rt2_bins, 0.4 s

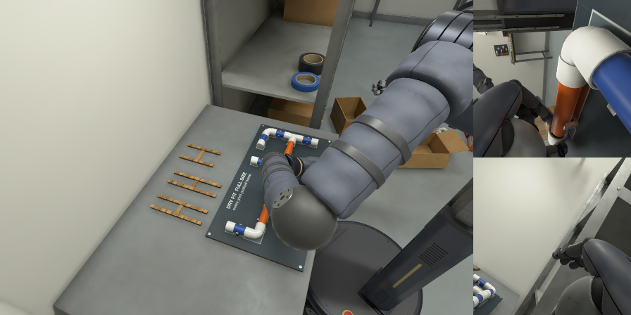R 258 -102 152, 61 61 -50, 36 35 86, 96, tips 15 -12 123, 21 106 124, 4 106 125, -13 107 122, -28 104 102. L 259 187 27, 40 -65 -64, 85 52 0, 11, tips 15 -28 124, 15 -63 126, 7 -45 63, -11 -43 55, -22 -42 50. Camera -36 718 700, 54 -41 -73, -61 -79 -1

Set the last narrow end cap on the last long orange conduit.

0 128 128 128 128 128 128 0 128 128 128 128 128 128 128 128 128 128 128 128 128 128 128 125 133 128 128 128 128 255 128 128 128 128 128 128 128 128 128 128 128 128 128 128 128
